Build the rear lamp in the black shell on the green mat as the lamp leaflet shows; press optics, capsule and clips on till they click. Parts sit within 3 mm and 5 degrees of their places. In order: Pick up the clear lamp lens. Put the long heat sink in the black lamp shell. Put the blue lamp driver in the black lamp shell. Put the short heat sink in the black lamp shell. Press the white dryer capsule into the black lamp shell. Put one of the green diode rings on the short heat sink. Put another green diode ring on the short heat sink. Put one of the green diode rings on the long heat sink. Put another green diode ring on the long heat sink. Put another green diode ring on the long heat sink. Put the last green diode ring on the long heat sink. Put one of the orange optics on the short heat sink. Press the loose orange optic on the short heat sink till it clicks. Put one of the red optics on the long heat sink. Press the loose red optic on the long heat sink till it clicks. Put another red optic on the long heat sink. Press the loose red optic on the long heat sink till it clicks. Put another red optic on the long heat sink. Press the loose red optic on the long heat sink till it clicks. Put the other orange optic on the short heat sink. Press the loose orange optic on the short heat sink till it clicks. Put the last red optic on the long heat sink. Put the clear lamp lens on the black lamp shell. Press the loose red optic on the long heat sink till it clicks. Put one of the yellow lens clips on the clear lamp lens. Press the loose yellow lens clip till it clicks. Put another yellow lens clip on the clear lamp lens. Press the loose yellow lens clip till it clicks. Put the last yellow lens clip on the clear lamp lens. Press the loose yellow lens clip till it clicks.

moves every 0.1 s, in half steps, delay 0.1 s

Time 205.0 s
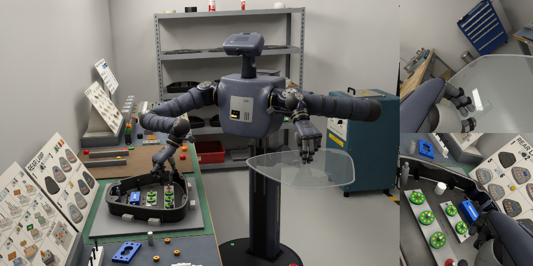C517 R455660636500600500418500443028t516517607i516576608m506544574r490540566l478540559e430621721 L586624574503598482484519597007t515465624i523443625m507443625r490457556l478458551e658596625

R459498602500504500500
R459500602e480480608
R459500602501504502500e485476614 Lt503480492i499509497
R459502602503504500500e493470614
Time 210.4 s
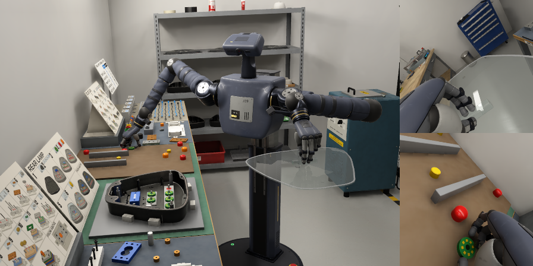C517 R395681782500600500410500457022t517522607i516574608m506544574r490540566l479539559e461570811 L586624574503598482484519597007t516465624i524442625m507443625r490457556l478458551e658596625

Ri501495500
Ri501495500
Rt500496500i500495500
Ri500495500
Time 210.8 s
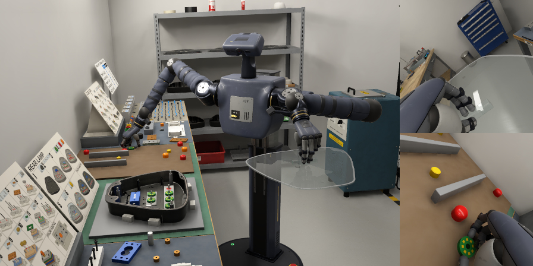C517 R395681782500600500410500457018t516523607i517568607m506544574r490540566l479539559e461570811 L586624574503598482484519597007t516465624i524442625m507443625r490457556l478458551e658596625

Rt500502499i500499499
Rt501507499i501497499m500500498r500500498l500500498
Rt501510498i501495498m500500497r500500497
Ri501493498m500500497r500500497l501500497
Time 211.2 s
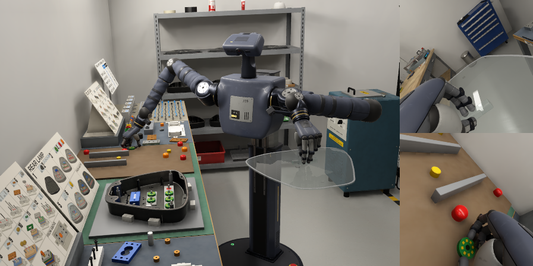C517 R395681782500600500410500457017t517523606i518566607m506544573r490540565l479539558e461570811 L586624574503598482484519597007t516465624i524442625m507443625r490457556l478458551e658596625

R498496501t500508498i501492497m500500497r500500497l501501497
R500478503m500500497r500500497
R500456500m500500497r500500497l500500498
R502434490m500500497r500500497l500500498
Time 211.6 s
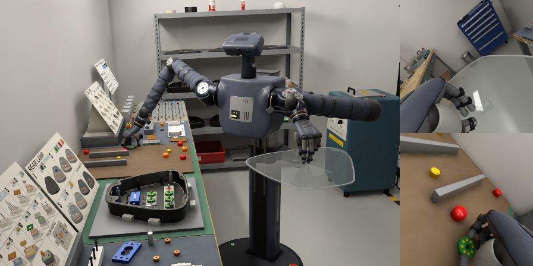C517 R395676782500600500409500458016t517525607i517567608m506544569r490540561l479540555e460564807 L585624574503598482484519597007t516465624i524442625m507443625r490457556l478458551e658596625

R509422477
R522430449500496500500m500500497r500501497l500501498
R534446423500494500500
R540470409499490498500m500500497l500501498e554526556
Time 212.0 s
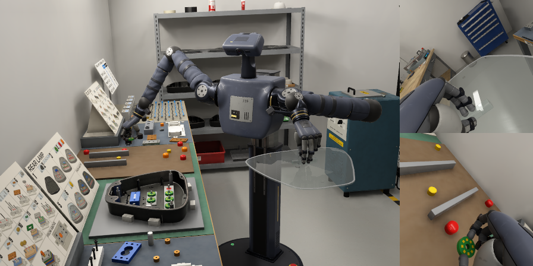C517 R398663774500600501410500456016t517525607i517567608m506544566r490541558l478540553e466552804 L586624574503598482484519597007t516465624i524442625m507443625r490457556l478458551e658596625

R542486405497488500500e533548553
R543498400500486500500m500501498r500501499l500501499e509552537
R540500397500486500500
R541500395499486498500 Lt500480492m499509495
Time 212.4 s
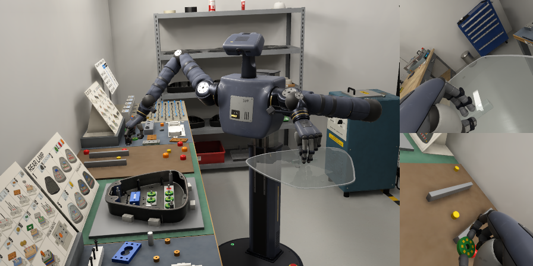C517 R408660750500600500415500447016t517525607i517567608m506545563r490542556l478542551e469563813 L586624574503598482484519597007t516465624i524442625m507443625r490457556l478458551e658596625

R544500398500486500500r499502499
R545500400500488500500
R543500400499488498500
R541500398499486498500
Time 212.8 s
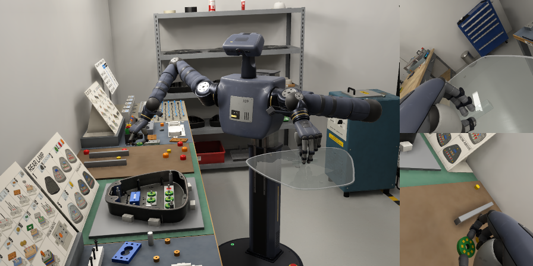C517 R418660728500600500421500439016t517525607i517567608m506545563r490543556l478542551e459574811 L586624574503598482484519597007t515464624i524442625m507442626r490457556l478458551e658596625

R543502397500486500500
R543500397498486501500
R544500398498486501500
R543500400500488500500
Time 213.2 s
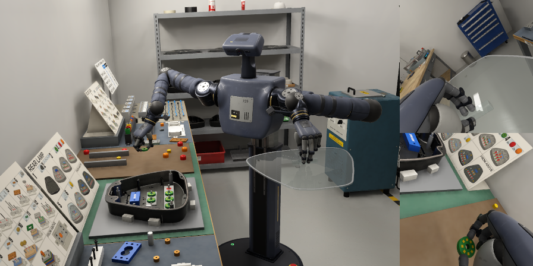C517 R426660708500600500427500432016t517525607i517567608m506545563r490543556l478542551e444589801 L586624574503598482484519597007t515464624i524442625m507442626r490457556l478458551e658596625

R544500398500488500500
R544500398500486500500 Lt502481492
R544500398500486500500e449578396
R544500398500486500500
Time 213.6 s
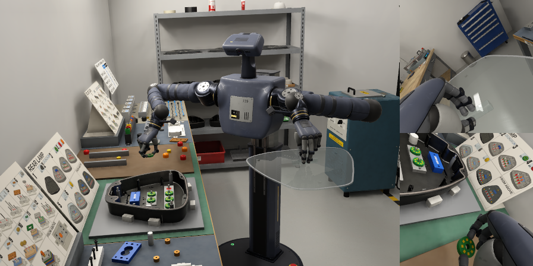C517 R436660686500600500433500425016t517525607i517567608m506545563r490543556l478542551e431608780 L586624574503598482484519597007t515464624i524442625m507442626r490457556l478458551e658596625

R544500398498486501500
R544500398498488501500
R544500398499488498500
R544500398
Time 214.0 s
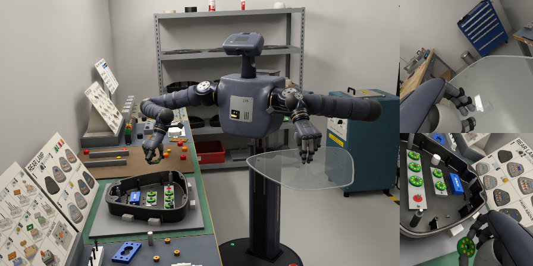C517 R447660661500600500442500419016t517525607i517567608m506545563r490543556l478542551e426620755 L586624574503598482484519597007t515464624i524442625m507442626r490457556l478458551e658596625

R542502402e507528380
R539510411 Lt503481493
R534516423498498501500
R524526448
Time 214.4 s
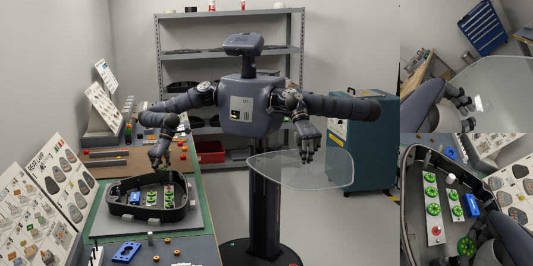C517 R454662643501600500443500418016t517525607i517567608m506545563r490543556l478542551e429626732 L586624574503598482484519597007t516464624i524442625m507442625r490457556l478458551e658597625

R512530471
R505520490t499506498i502491496
R502506499
hold
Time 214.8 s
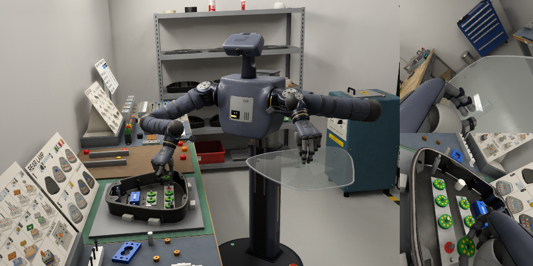C517 R457666637500600500443500418016t517525607i518567608m506545563r490543556l478542551e431629728 L586624574503598482484519597007t516464624i524442625m507442625r490457556l478458551e658597625

hold
hold
hold
hold
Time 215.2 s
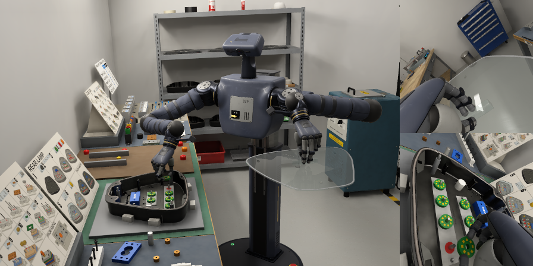C517 R457666637500600500443500418016t517525607i518567608m506545563r490543556l478542551e431629728 L586624574503598482484519597007t516464624i524442625m507442625r490457556l478458551e658597625

R500498503
hold
R498498501
hold
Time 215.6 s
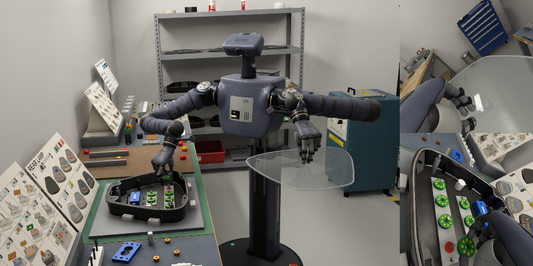C517 R457666638500600500443500418016t517525607i518567608m506545563r490543556l478542551e431629728 L586624574503598482484519597007t516464624i524442625m507442625r490457556l478458551e658597625

hold
R511510491
R518522484 Li497510496
R514522488
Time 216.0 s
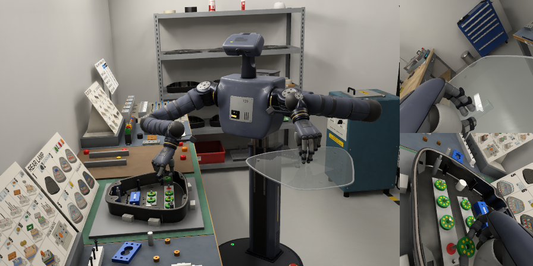C517 R459668636500600500443500418016t517525607i518567608m506545563r490543556l478542551e432630726 L586624574503598482484519597007t516464624i524442625m507442625r490457556l478458551e658597625

R506516498
R501514502
R500514503
R498514501
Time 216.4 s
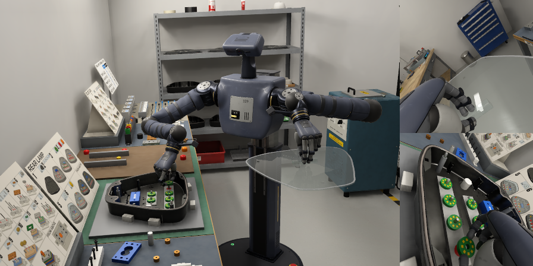C517 R460672635500600500443500418016t517525607i518567608m506545563r490543556l478542551e433632726 L586624574503598482484519597007t516464624i523442625m507442625r490457556l478458551e658597625

R498518501
R500520500
R501518502
R500510503
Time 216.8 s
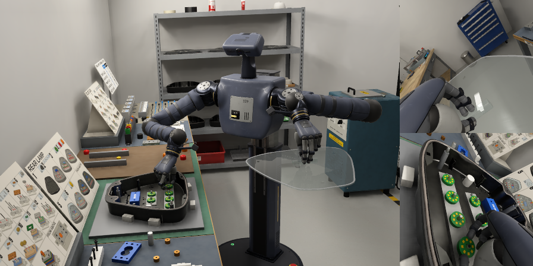C517 R459676635500600500443500418016t517525607i518567608m506545563r490543556l478542551e434634727 L586624574503598482484519597007t516464624i523442625m507442625r490457556l478458551e658597625

hold
hold
hold
Rt500503499i501495498
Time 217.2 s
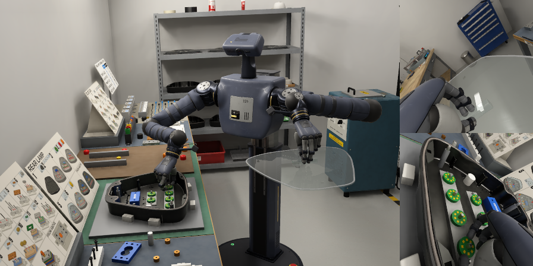C517 R459676635500600500443500418016t517525607i518567608m506545563r490543556l478542551e434634727 L586624574503598482484519597007t516464624i523442625m507442625r490457556l478458551e658597625

Rt500500499i500499500
Rt500498500i500501500
Rt500497500i500503500
R500500500t499496500i499504499
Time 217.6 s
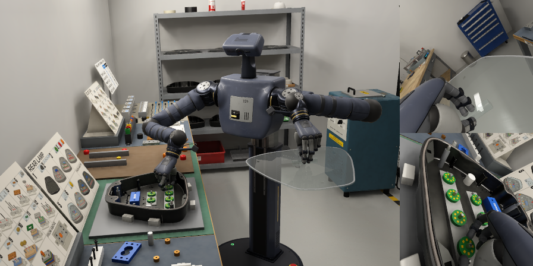C517 R459676635500600500443500418019t517523607i518569608m506545563r490543556l478542551e434634727 L586624574503598482484519597007t516464624i523442625m507442625r490457556l478458551e658597625

Rt499493500i499508499m500499503r500499502l500499501
Rt500495500m500499507r501496504l501497503
Rt500498500i499504500m500498507r500499505l500499504
Rm500500506r500499503l501499503
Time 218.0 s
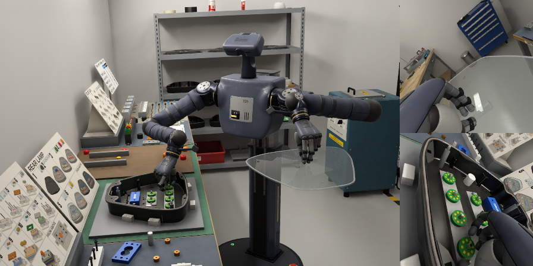C517 R459676635500600500443500418028t516517607i517576607m506543569r490540559l478540554e434634727 L586624574503598482484519597007t516464624i523442625m507442625r490457556l478458551e658597625

Rm500500505r500501505l500501504
R501488502l501499504e496488495
R501468502l501499504
R498446501m500500501r500500502
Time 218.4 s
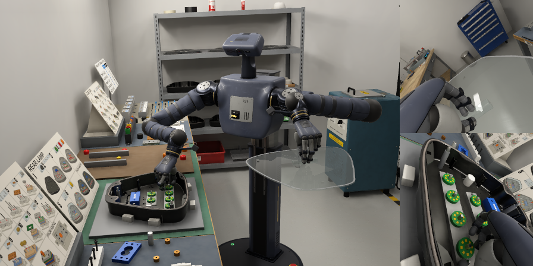C517 R460673635500600500443500418028t516517607i516576607m506543574r490541564l479539559e433632726 L586624574503598482484519597007t516464624i523442625m507442625r490457556l478458551e658596625

R498430501r500499501
R498418504r500499501
R501408510r500499501
R498420528
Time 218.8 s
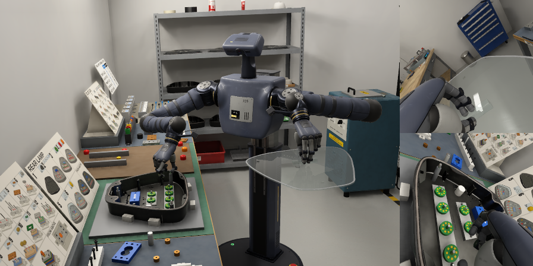C517 R459654637500600499443499418028t516517607i516576607m506543574r490540566l479539560e431625724 L586624574503598482484519597007t516464624i523442625m507442625r490457556l478458551e658596625

R496448554e482468531
R494474566
R493488562
R495498544
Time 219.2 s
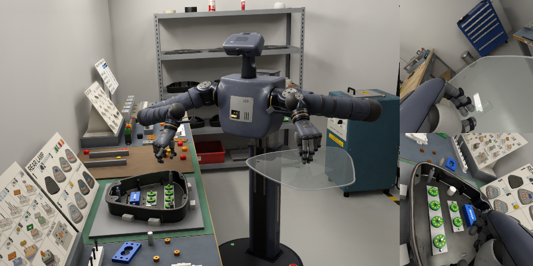C517 R458649648500600499443499418028t516517607i516576607m506543574r490540566l479539560e427621733 L586624574503598482484519597007t516464624i523442625m507442625r490457556l478458551e658596625

hold
hold
hold
hold
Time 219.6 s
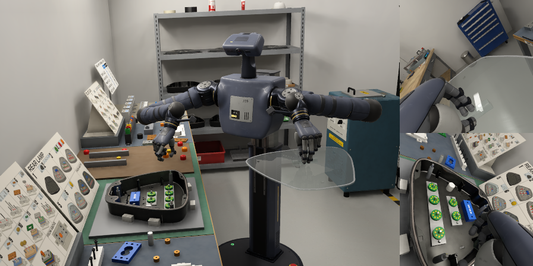C517 R458649650500600500443500418028t516517607i516576607m506543574r490540566l479539560e427621735 L586624574503598482484519597007t516464624i523442625m507442625r490457556l478458551e658596625

Rt500500501i500501502m500500501
Rt502495508i500507511m499501512
Rt502486515i502518516m498513533
Rt499476515i504524513m499544547
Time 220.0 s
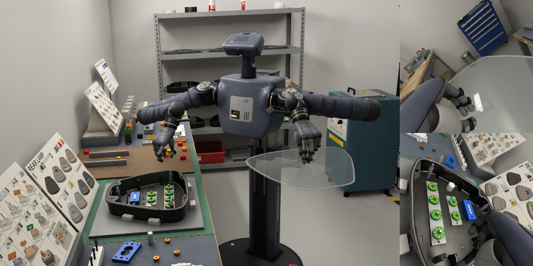C517 R458649650500600500443500418039t518511616i516586620m505545590r490540566l479539560e427621735 L586624574503598482484519597007t516464624i523442625m507442625r490457556l478458551e658596625

Rt500477507i507519505m501557536 Lt501481493i499510496m499509496
Rt499487501i506508500m502541515
Rt499494499i504502500m502524501
hold
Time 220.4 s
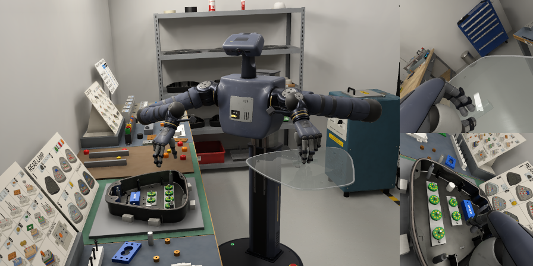C517 R458649650500600500443500418096t516489624i523605624m506600626r490540566l479539560e427621735 L586624574503598482484519597007t515464624i524442625m506442626r490457556l478458551e658596625

Ri500501500
Rt499499500m500502500
hold
hold
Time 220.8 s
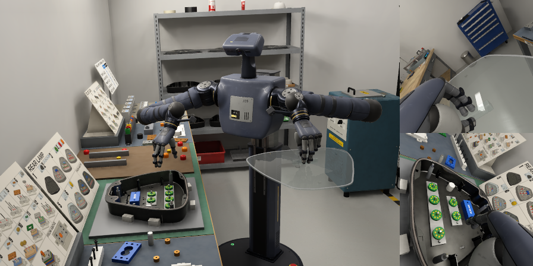C517 R458649650500600500443500418096t515487623i524606624m507606625r490540566l479539560e427621735 L586624574503598482484519597007t515464624i524443625m506442626r490457556l478458551e658596625

R489498520500498500500t500508502i500489501m500492500
R477500541500494500500t500514502i500485501m500488500
R466500561500492500500t500514501i500487500m500489500
R458500574500490500500i500489500m500488500
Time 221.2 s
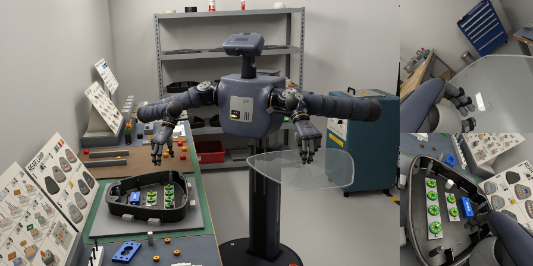C517 R454649657500600500446500416080t515499625i523591625m507595625r490540566l479539560e425619746 L586624574503598482484519597007t515464624i524443625m506442626r490457556l478458551e658596625

R451498584500486500500i500488500m500488500
R450498589500484500500i500488500m500488500
R448500593500486500500t500502498i500490500m500488500
R448500593500486500500t500509499i500495500m500495500
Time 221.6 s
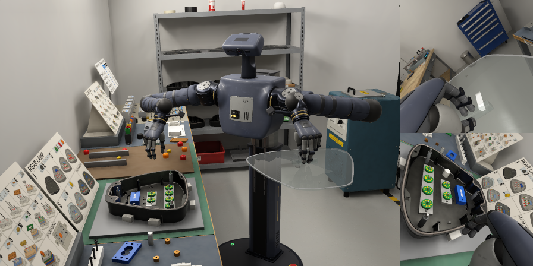C517 R443649676500600500455500410059t515504625i523577625m507580626r490540566l479539560e428609775 L586624574503598482484519597007t515464624i524443625m506442626r490457556l478458551e658596625

R453500596500486500500t500511500i500497500m500494500
R462500599502486499500t500512500 Lt503481493
R477498602502486499500t500502500i500497500m500496499
R491498603500486500500t500501500i501500500m500499500e589414590
